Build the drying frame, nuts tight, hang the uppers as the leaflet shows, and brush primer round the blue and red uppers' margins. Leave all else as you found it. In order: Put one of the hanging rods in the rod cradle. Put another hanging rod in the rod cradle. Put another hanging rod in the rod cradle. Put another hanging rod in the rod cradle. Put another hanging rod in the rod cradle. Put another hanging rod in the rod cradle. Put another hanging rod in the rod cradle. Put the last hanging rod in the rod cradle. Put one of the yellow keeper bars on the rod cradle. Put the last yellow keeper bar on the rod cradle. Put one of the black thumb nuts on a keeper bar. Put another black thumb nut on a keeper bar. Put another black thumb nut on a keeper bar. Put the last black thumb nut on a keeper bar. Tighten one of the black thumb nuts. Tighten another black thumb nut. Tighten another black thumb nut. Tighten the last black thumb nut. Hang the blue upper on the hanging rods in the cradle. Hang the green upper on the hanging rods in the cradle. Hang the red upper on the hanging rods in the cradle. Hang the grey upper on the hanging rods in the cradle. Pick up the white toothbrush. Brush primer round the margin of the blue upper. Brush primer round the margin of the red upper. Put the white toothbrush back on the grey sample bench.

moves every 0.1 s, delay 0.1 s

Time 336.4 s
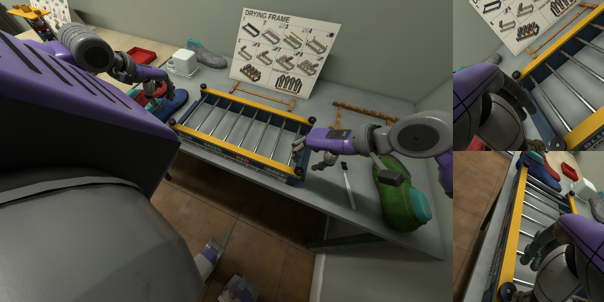C557 R557601308500600500424500565034t515522624i524571625m507572625r490540566e607542229 L451591359500600500445500416034t516478625i524429625m506428625r490460566e389554283 E540557

B507516500
B510521500
B512525500
B514529500
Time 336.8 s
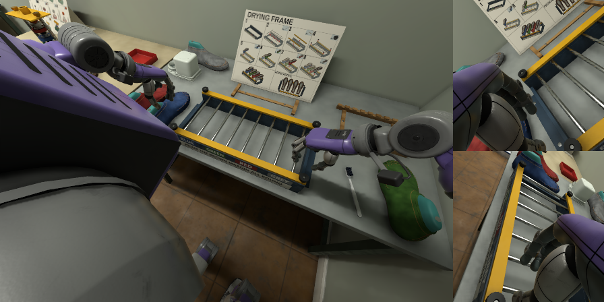C557 R557601308500600500424500565034t515522624i524571625m507572625r490540566e607542229 L451591359500600500445500416034t516478625i524429625m506428625r490460566e390554283 E540557

B515531501
B516534501
B517536500
B517537500
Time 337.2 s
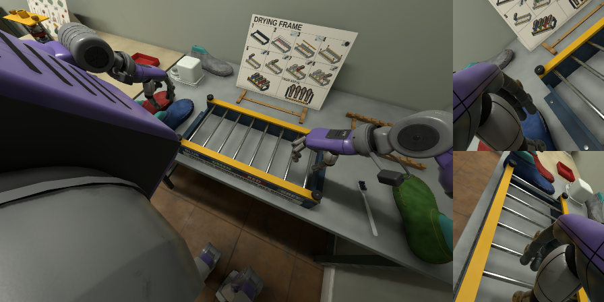C557 R557602308500600500424500565034t515522624i524571625m507572625r490540566e607542229 L451591359500600500445500416034t516478625i524429625m506428625r490460566e389554283 E540557

B517537500
B518537500
B517536500
B517535501
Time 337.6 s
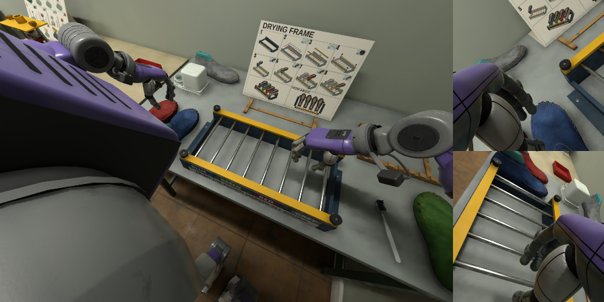C557 R557602308500600500424500565034t515522624i524571625m507572625r490540566e608542228 L451591359500600500445500416034t516478625i524429625m506428625r490460566e390554283 E540557

B516533501
B515531500
B513528500
B511524500
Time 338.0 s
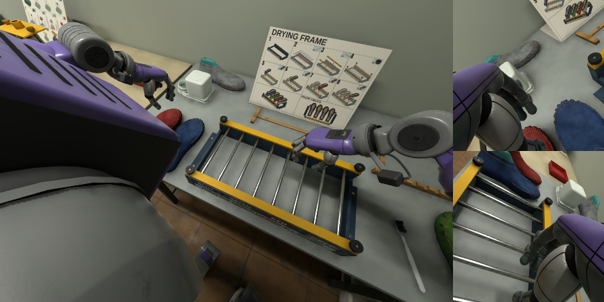C557 R557602308500600500424500565034t515522624i524571625m507572625r490540566e607542228 L451592359500600500445500416034t516478625i524429625m506428625r490460566e390554283 E540557

B509520500
B508516500
B505511500
B503506500
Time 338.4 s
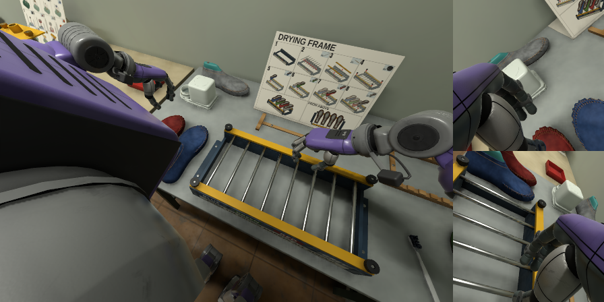C557 R557602308500600500424500565034t515522624i524571625m507572625r490540566e608542228 L451592359500600500445500416034t516478625i524429625m506428625r490460566e390554283 E540557

R500500499
hold
hold
hold
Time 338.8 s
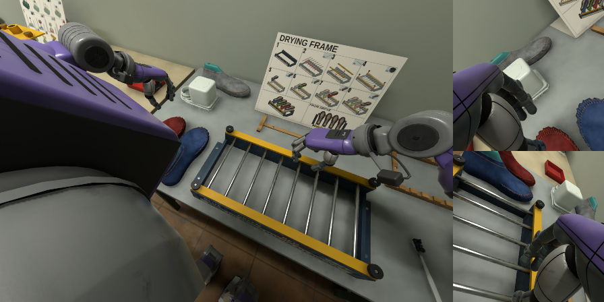C557 R557602308500600500424500565034t515522624i524571625m507572625r490540566e607542229 L451591359500600500445500416034t516478625i524429625m506428625r490460566e390554283 E540557

hold
Li500499500
Lt499507501i500491502m500495501r500501504
Lt499519501i499479502m499484502r499500523
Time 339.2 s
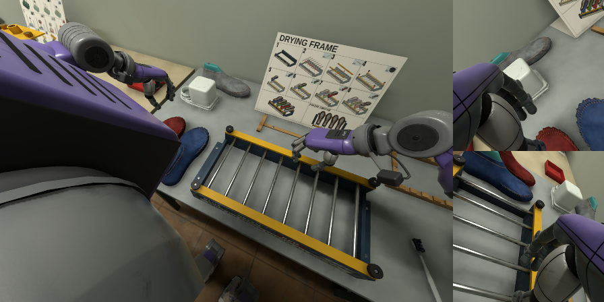C557 R557602308500600500424500565034t515522624i524571625m507572625r490540566e607542228 L451591359500600500445500416035t516478625i524428625m506428625r490460566e390554283 E540557

Lt500529499i498474500m499473501r498476549
Lt500527497i497477497m498473499r497448552
Li498485497m498480498r498435532
Lt500508498i499492498r499458509
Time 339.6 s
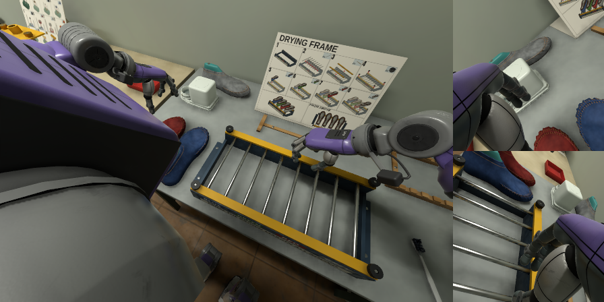C557 R557602308500600500424500565034t515522624i524571625m507572625r490540566e607542228 L451592359500600500445500416092t515507624i521400626m505400626r488428621e390554283 E540557

Lr500481498
Lr500492498
hold
hold
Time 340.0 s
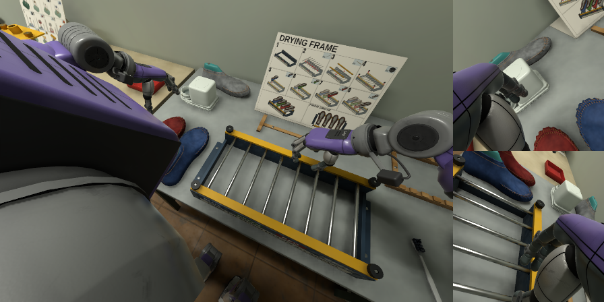C557 R557602308500600500424500565034t515522624i524571625m507572625r490540566e607542228 L451591359500600500445500416096t515512623i521394624m504394625r487395622e390554283 E540557

hold
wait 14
L502502496500506500500t500496501i500504501m500504500r500504500
L503505491500513500500t500492503i500502501m500501500
L504507488500517500500t500497501m500501500r500501500
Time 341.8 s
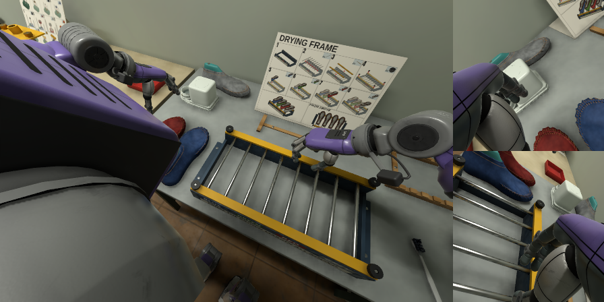C557 R557602308500600500424500565034t515522624i524571625m507572625r490540566e607542228 L451592358500600500443500418096t515511623i521395625m504394625r487394622e390554282 E540557

L505507488500518500500i500501501m500502500r500501500
L505508488500519500500
L505508487500519499500
L505508486500520499500
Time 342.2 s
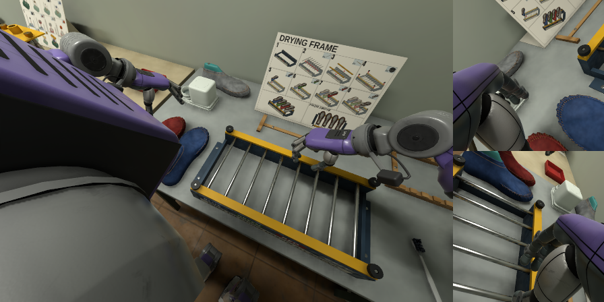C557 R557602308500600500424500565034t515522624i524571625m507572625r490540566e607542228 L453595353499600500423500436095t515508624i521399626m504397625r487397622e389554281 E540557

L505507487500520500500
L505507488500520500500
L505507488499519500500
L505508487499519500500
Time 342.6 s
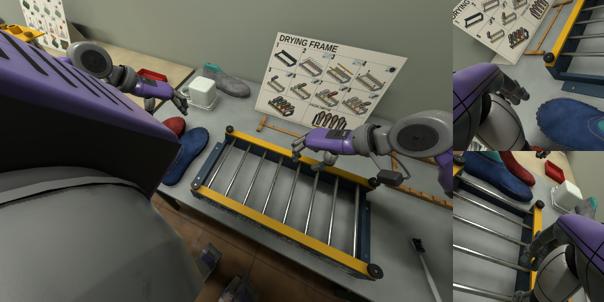C557 R557602308500600500424500565034t515522624i524571625m507572625r490540566e607542228 L455598348500600501408501461094t515508624i521400626m504398625r487397622e389554281 E540557

L505508487500520500500
L505507487500520500500
L505507487500520500500e501496509
L505508487500520500500e501496509
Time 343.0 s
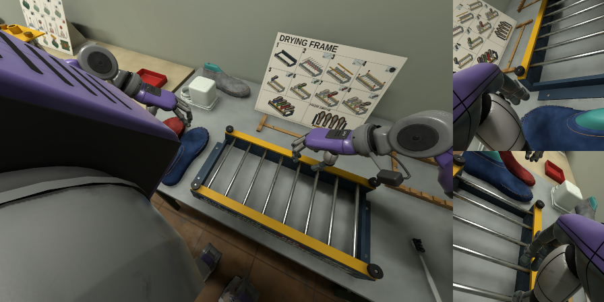C557 R557602308500600500424500565034t515522624i524571625m507572625r490540566e607542228 L457601342500600500401500490094t515508624i521400626m504398625r487397622e390554283 E540557

L505508487500519500500e502496510
L505507487500519500500
L505507488500519500500
L505506489500517500500
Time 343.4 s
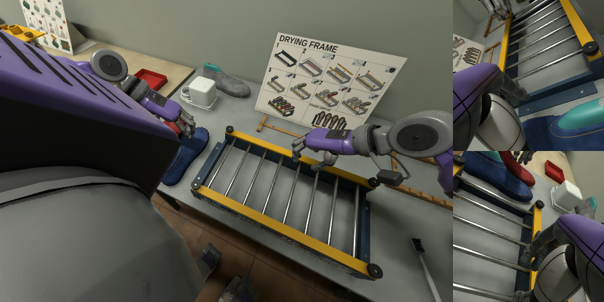C557 R557602308500600500424500565034t515522624i524571625m507572625r490540566e607542229 L460605336500600501402500520094t515508624i521400626m504398625r487397622e391553288 E540557

L504505491499514500500
L502503494499508500500
hold
hold
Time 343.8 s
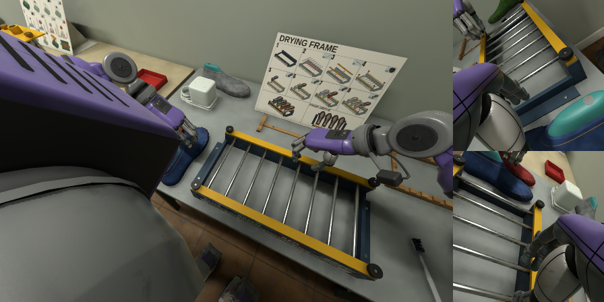C557 R557602308500600500424500565034t515522624i524571625m507572625r490540566e607542229 L461607333501600500408501539094t515508624i521400626m504398625r487397622e392552291 E540557

hold
L500511500
L500523500
L500528500
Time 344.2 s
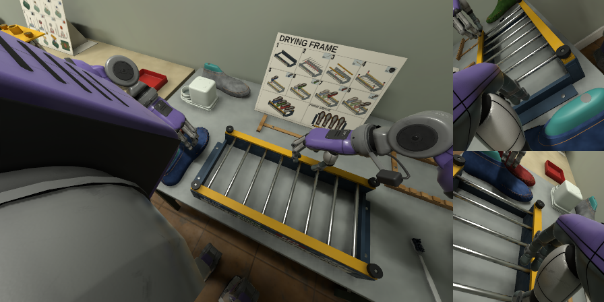C557 R557602308500600500424500565034t515522624i524571625m507572625r490540566e607542229 L461610332500600500408501539094t515508624i521400626m504398625r487397622e392552291 E540557

L500529500e502501505
L500528500e502501505
L499528500e503503505
L500521500e503503504
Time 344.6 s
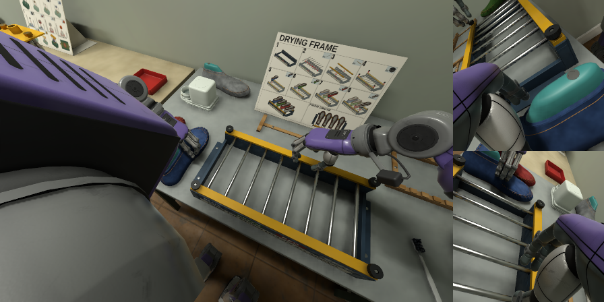C557 R556602308500600500424500565034t515522624i524571625m507572625r490540566e607542228 L461622332500600500408501539094t515508624i521400626m504398625r487397622e393553293 E540557

L500516500
L500508500
hold
L500500500
